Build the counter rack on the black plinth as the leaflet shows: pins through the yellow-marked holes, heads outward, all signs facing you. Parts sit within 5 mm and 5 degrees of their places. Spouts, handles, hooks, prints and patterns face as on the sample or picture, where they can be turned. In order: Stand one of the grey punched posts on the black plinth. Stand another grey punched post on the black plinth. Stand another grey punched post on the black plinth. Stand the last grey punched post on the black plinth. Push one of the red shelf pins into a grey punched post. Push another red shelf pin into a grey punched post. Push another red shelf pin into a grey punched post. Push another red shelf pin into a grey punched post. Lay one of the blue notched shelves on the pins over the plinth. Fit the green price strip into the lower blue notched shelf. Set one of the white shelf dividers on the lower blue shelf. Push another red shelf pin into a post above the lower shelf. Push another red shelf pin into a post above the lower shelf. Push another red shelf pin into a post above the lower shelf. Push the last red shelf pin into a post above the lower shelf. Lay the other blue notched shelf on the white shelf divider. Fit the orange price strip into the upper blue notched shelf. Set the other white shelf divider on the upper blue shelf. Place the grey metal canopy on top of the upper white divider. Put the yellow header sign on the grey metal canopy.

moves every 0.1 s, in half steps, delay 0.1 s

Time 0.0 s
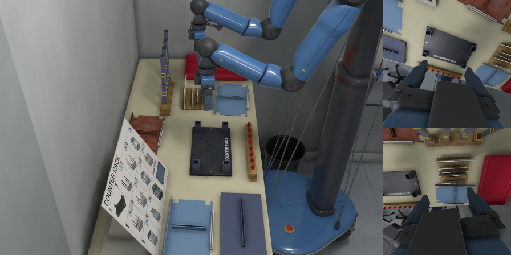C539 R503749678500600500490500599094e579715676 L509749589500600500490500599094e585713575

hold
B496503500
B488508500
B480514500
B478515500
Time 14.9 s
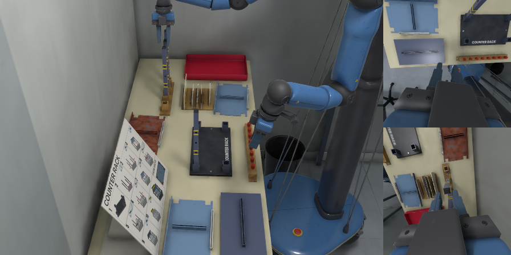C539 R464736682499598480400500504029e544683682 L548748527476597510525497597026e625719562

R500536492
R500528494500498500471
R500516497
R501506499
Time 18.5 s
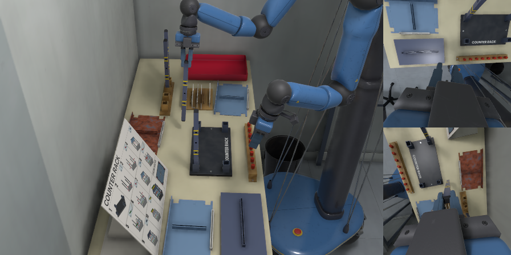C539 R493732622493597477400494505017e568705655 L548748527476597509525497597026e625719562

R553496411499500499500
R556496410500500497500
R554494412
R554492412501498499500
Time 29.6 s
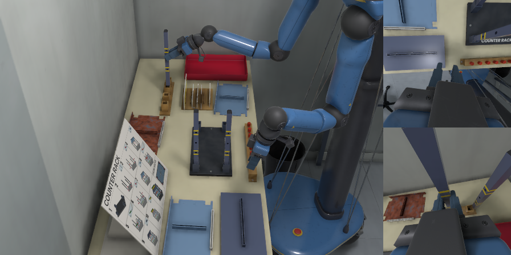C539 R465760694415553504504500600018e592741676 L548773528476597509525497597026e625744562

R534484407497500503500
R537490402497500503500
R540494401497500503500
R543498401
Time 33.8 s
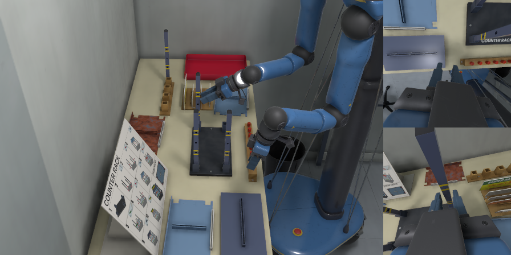C539 R507769625415553504504500600029e618744672 L548773527476597510525497597026e625744562

R505478563500498497500
R492472584500498494500
R480468595500498494500
R470466594500498494500
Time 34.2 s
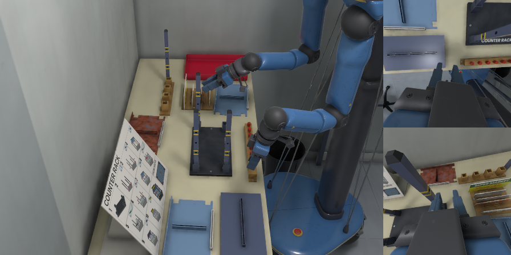C539 R507763640417556502503500600029e625744676 L548773527476597510525497597026e625744562

R463466593501500493500
R457466590503498494500
R457466590501498496500
R458466592500500494500
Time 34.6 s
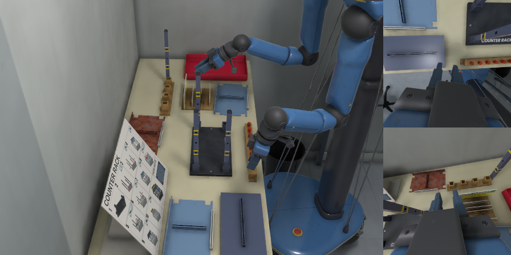C539 R499756661420560501501500600029e623744672 L548773527476597510525497597026e625744562

R460468593501498493500
R460468593501498493500
R461468591501500493500
R461468591501500493500
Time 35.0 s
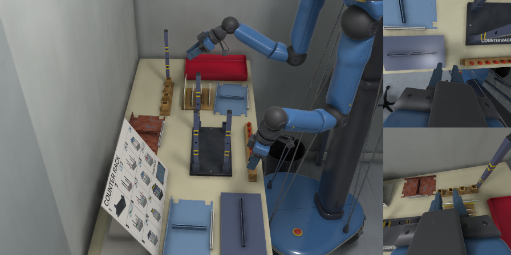C539 R490749682423564500499500600029e609744671 L548773527476597510525497597026e625744562

R460468593500498494500
R460468593500498494500
R461470591501498493500
R461472591501498493500
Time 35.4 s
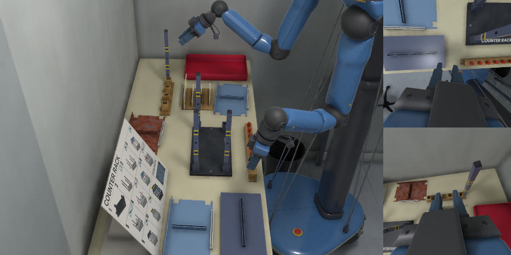C539 R480741705427568498497500600029e588739681 L548773527476597510525497597026e625744562

R462474584500500494500
R467480570501500496500
R474488550
R485496526501500499500
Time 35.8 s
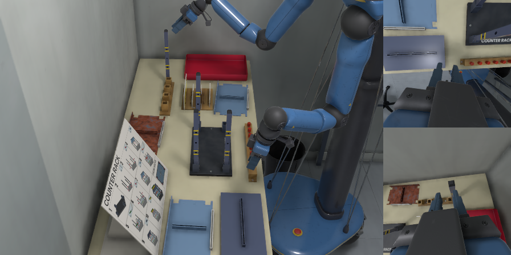C539 R472737721429570498497500600029e577733690 L548773528476597509525497597026e625744562

R492500509
R497500503
hold
hold
hold
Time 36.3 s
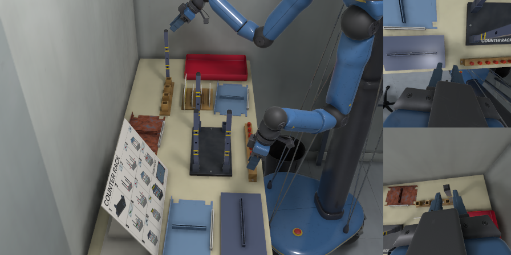C539 R471737722429571498497499600029e576732691 L548773527476597510525497597026e625744562

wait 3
R493508499500502500500
R482516500
R474524499
R470528497500502500500
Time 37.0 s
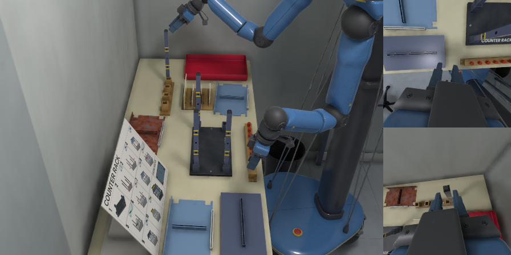C539 R469739722429571499497499600029e574732691 L548773527476597510525497597026e625744562

R473526500
R480520501500500500471
R489512501
R496504499
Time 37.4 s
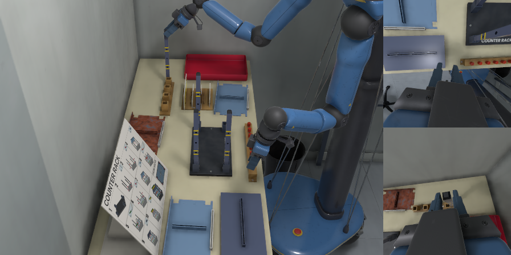C539 R463745722429571499498500600029e573731691 L548773527476597510525497597026e625744562

R499500499
hold
hold
hold
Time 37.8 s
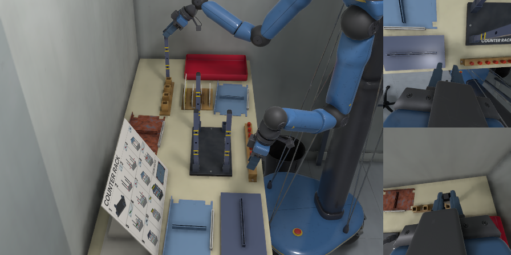C539 R463745722429571499498500600018e572731691 L548773527476597510525497597026e625744562

hold
R500486500 L501502511500498503500
R500472500 L503508527500494506500
R500456500 L507516546499488510500
R503446500 L507522565498484514500
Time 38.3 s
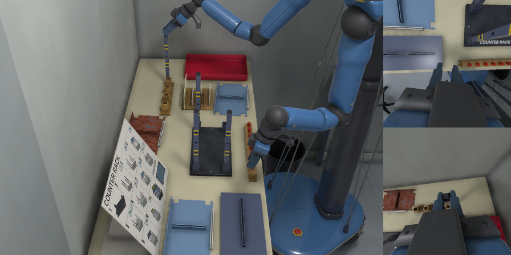C539 R462740722429571499498500600018e571730692 L549775533472596508520498598026e632744566

R505450494 L509526580500482518500
R509464484 L511528587500480521500
R521472462 L511530590500480521500
R531474442500502503500 L511532590500480521500
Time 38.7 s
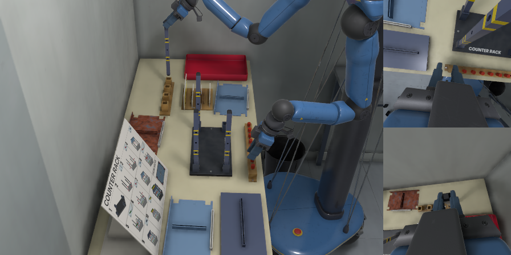C539 R464732719429571499498500600018e569729692 L551781550459591502507501600026e648742570

R537474431 L510528584500480518500
R540474426 L510526579500480518500
R540474426500500503500 L507528576500482518500
R538476424 L509530577501484517500
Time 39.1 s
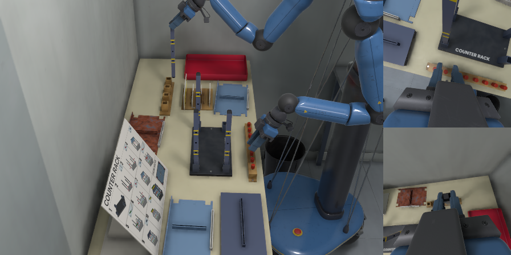C539 R472726704428570500499499600018e574733685 L553787568447584494492502600026e662737558

R540476423500502503500 L508528575501484517500
R544478418 L505526563501486514500
R550482414 L504524549501488511500
R554488412 L504518528
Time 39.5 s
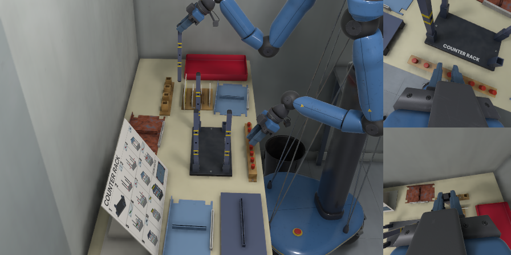C539 R484721684427569501501499600018e582738675 L555794584438577486479500598026e652738542

R557496415500502500500 L503510511501498501500
R560502417 L503504503
R560508417499500499500
R563512417498500496500 L500500500500500500500
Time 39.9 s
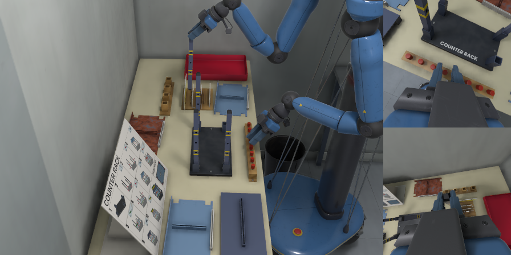C539 R495721667427569502502499600018e589740670 L555796586437577486478500598026e651738541

R563514420
R563514420
R563514420499502499500
R565514421 L501500499
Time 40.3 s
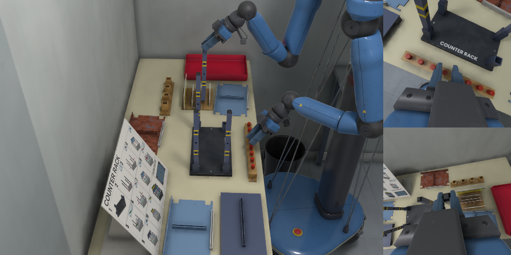C539 R509724649429570502503499600018e599743665 L555796586437576486478500598026e651738542

R565516421
R564518423
R560520430499500499500
R549518442
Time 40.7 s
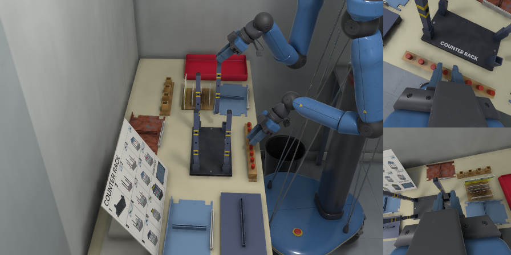C539 R524728631429570503503500600018e608744664 L555796586437576486478500598026e651738541

R537516458
R521514476
R508510488
hold
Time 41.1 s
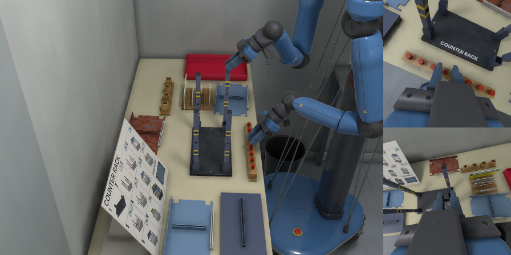C539 R531731623429571503504500600018e611744665 L555796586437576486478500598026e651738541

hold
hold
R501506501 L500512500
R501516501 L501526501
R501524501 L501530501
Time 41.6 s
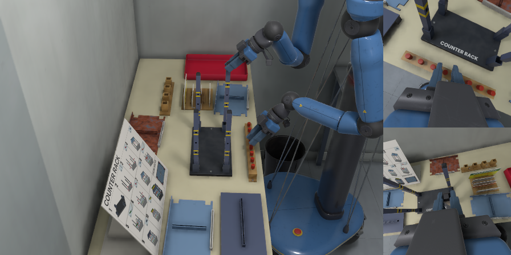C539 R531732623429571502503500600018e612744666 L555797586437577486478500598026e651738542

R500528500 L500530500500500500475
R500536500 L500520500
R501542499 L500508500
R503534500499500499500
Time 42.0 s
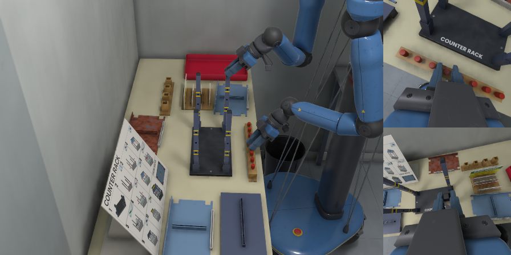C539 R531739623429571503504500600018e615744670 L555803586437576486478500598021e650739542

R501522501
R500512500
hold
hold
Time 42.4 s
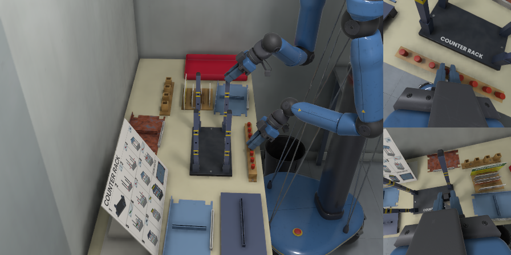C539 R531744623429571502504500600018e618744673 L555803586437576486478500598013e650739542

R500502500500500500511
hold
hold
hold
hold
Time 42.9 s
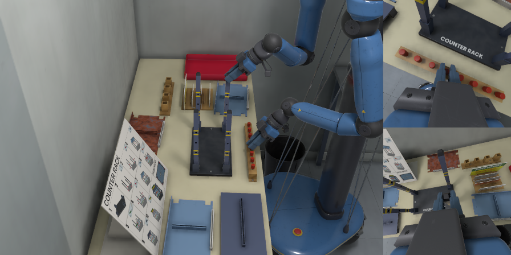C539 R531744623429571502504500600023e618744673 L555803586437576486478500598013e650739542

hold
R506494500 L500494500
R514484499 L500482500
R523476499500500500496 L500468500
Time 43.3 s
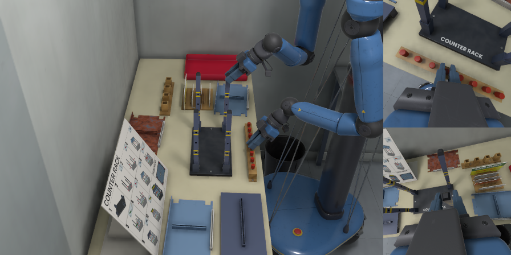C539 R532744623429571502504500600029e618744673 L555802586437577486478500598013e650739542

R531470498 L500460500
R531478495500498497500 L494464497504498498500
R522500490500494497500 L485472492511498499500
R520526480501486496500 L476476484518498498500
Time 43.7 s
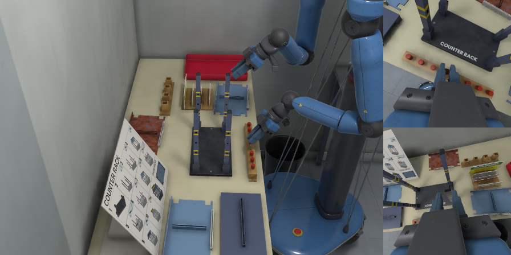C539 R538739622430571501502501600025e618744673 L554794585438577488477497597013e651738542

R524550470504478493500 L470476476528496496500
R525568463505470491500 L470478465534494495500
R526580459504466490500 L472484453535494494500
R527584457502466489500 L476490446534496492500
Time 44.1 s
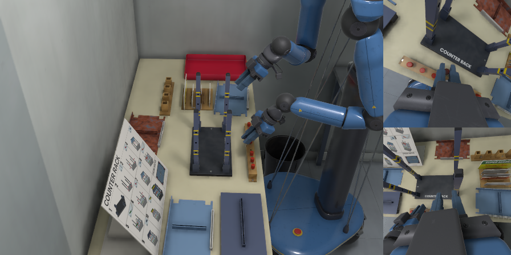C539 R544754614436576489480498598025e622744680 L547789577442581506473474593013e659738556

R526584456502466489500 L478494438532496491500
R526582456505466488500 L481498432532494491500
R526584456505466488500 L479500428534494492500
R526586456504466490500 L477502423535494491500
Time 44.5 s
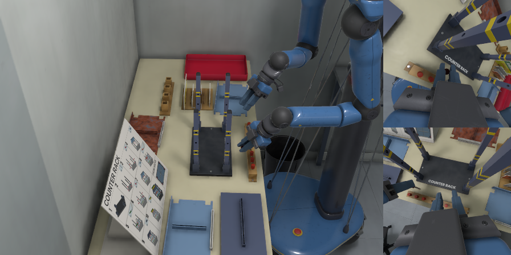C539 R549770605446581478459497591025e624743682 L543789565446581522468456584013e654740568

R527588457504464490500 L474500424535494491500
R526582462502466489500 L469500430535494494500
R521572468502474491500 L460500440534492495500
R514556478503482494500 L453498453535494494500
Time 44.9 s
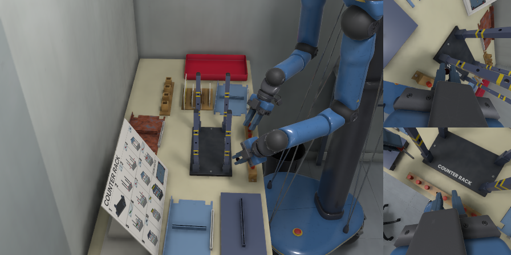C539 R554789596459585468437499578025e623743682 L536789549449575542462436567013e636744569

R508534488501490496500 L449498468535494494500
R503516497 L442498481537494495500
L439500494535494497500
L433500500535494497500
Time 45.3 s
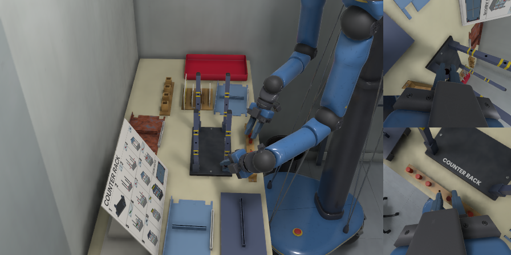C539 R556796594463587466432500573025e622744680 L524789542449562559456422545013e619744557

L431498505535494497500
R500500500 L431498508534494495500
L431500511534494495500
L437500511532494497500
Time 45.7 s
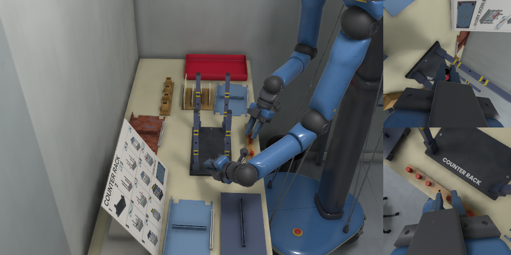C539 R556796594463587466432500574025e622744680 L508788544448546572452415520013e604740547

L447500509527496497500
L464500508518498498500
L479500508510498498500
L491500508506498500500
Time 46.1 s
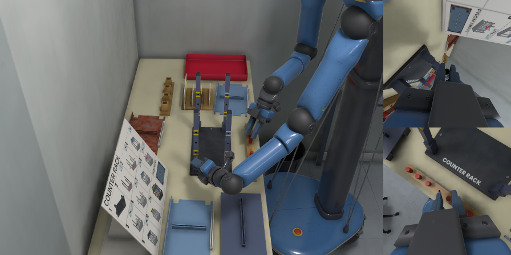C539 R556796594463587466432500574025e622744680 L497788546447533578450413503013e588732539

L499498504
hold
hold
hold
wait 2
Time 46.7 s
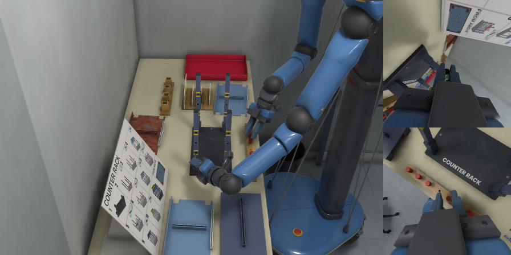C539 R556796594463587466432500574025e622744680 L497788546447532578450413501013e588732539

hold
R500514500 L502500507
R500528500 L502500513
R500530500 L501500517
R501528501500500500475 L500500521
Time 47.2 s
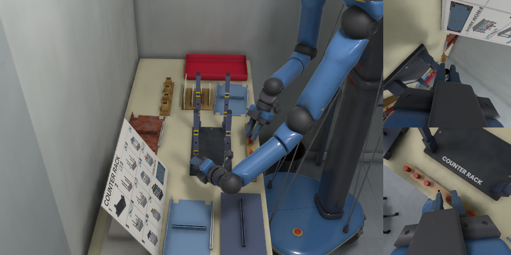C539 R556799594463587466432500574025e622744680 L497788548447532578450413502013e589733540

R501520501 L502500528
R500510500 L502498534
L503500530
L503500521
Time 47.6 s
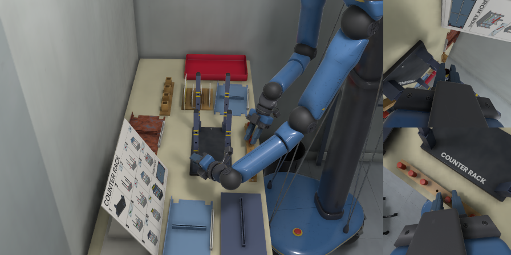C539 R556804594463587466432500574025e622744680 L498789554447532578450413502013e592735543

L501500511
hold
hold
hold
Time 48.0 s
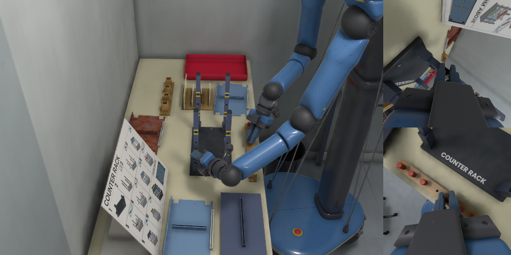C539 R556804594463587466432500574013e622744680 L498789557447532578450413501013e593736545

hold
hold
hold
L500498500500500500511
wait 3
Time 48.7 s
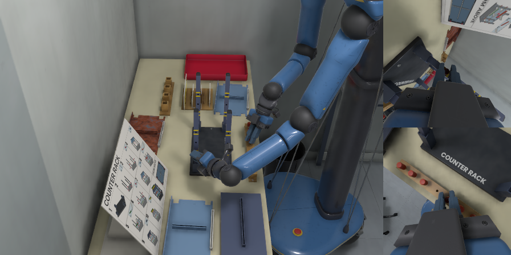C539 R556804594463587466432500574013e622744680 L498788557447532578450413502023e593736545

R501492501 L501500493
R501480501 L499500480
R500470500 L503500473497500500500
R500462500 L511502475496502499500
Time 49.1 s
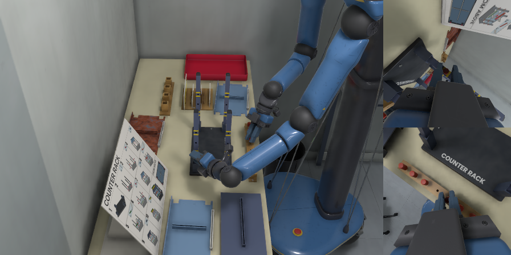C539 R556802594463587466432500574013e622744680 L498788555447532578450413501024e592735544

R493466502497502500500 L524502482490504499500
R481476510491506498500 L545504486480504501500
R470484522486510495500 L565508491473506503500
R462488536480514493500 L575506492469508502500
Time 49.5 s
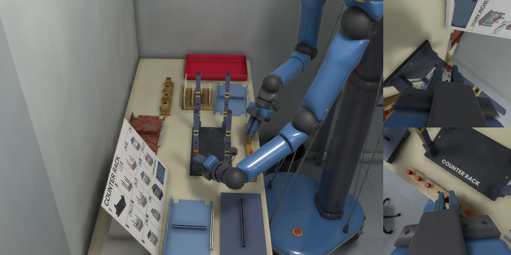C539 R553795596464586463435504575013e624743681 L505790550449541576451414513024e601739547

R463492553475516489500 L580506491465508501500
R473494567475518486500 L582508493463508502500
R482494575474520485500 L579508496465508503500
R488494580475520483500 L577508501466510502500
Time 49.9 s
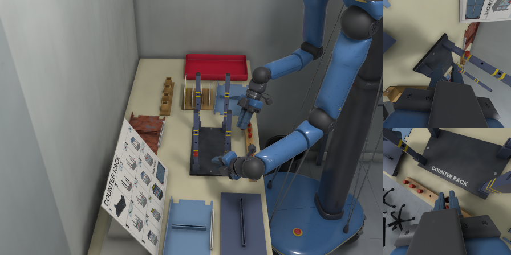C539 R546793606466582454444522580013e630743681 L521791548452557566453419535024e614743554

R489496581476518482500 L569508510465510501500
R487496577475518483500 L559508521463508502500
R480496571474518485500 L550506531465508503500
R469496561474518485500 L542504540466510502500
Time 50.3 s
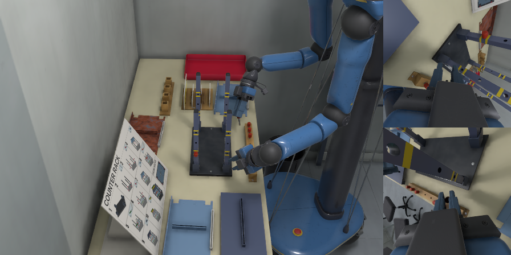C539 R543792626469574441462548579013e640741673 L538793551455574549458434562024e633744567

R458496551474518485500 L536504543466510502500
R450496541474518485500 L531504544465508503500
R447498533472518486500 L525502544465508503500
R445496526474518487500 L522502541465508503500
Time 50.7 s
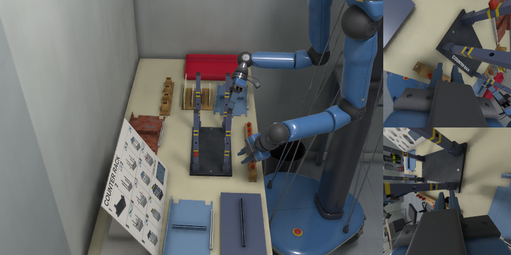C539 R535791636468565431477565572013e633743669 L545794559456584533464450579024e645742571

R446496516474518487500 L522502538466508505500
R449496509472516486500 L521502537466510505500
R455496505471516487500 L519504536465510503500
R458496502471516487500 L518504534465508503500
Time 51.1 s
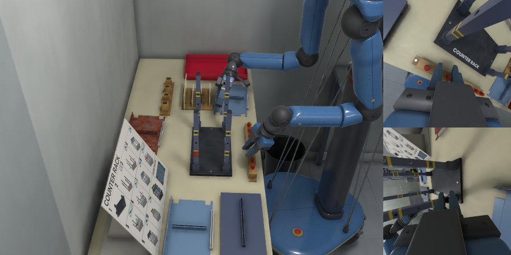C539 R523790640465553423494581558013e621744669 L550794568454588512471473592024e657739565

R460496499471516487500 L516504533469508505500
R462496498471514487500 L513504528475506504500
R462496498469514486500 L511506518482504502500
R462496501469516486500 L505506510489502501500
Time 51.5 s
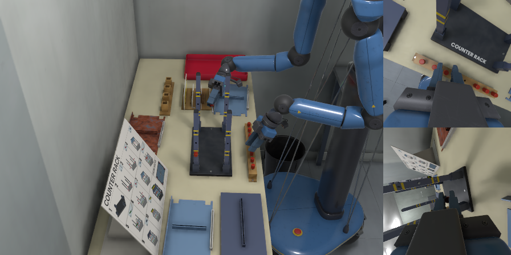C539 R514789640460538417508592538013e612744671 L554795575452587493477495597024e657738552

R462496501471516487500 L502506504
R462496501471514487500
R466498499472514489500 L501500501500502500500
R472498499478512491500 L500500500
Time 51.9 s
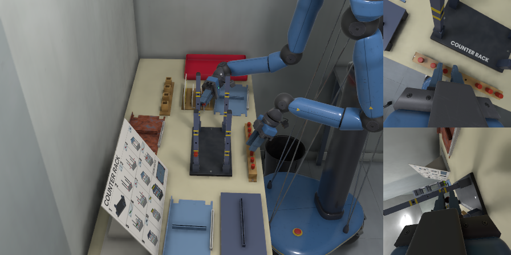C539 R504788640452520414522597511013e602743674 L554796576451587489478500597024e656739550

R481498497487508494500
R490498494493504496500
R495498493496502499500
hold
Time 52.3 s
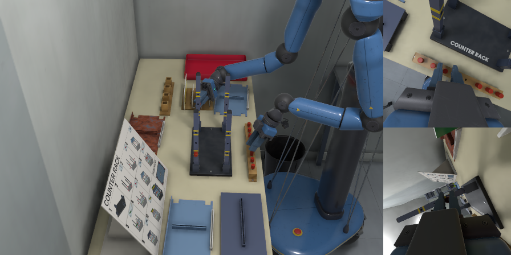C539 R501788640448514416526596500013e600743674 L554796576451587489478500598024e656739550

hold
hold
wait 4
R500498494 L503514500
R501498487 L503528500
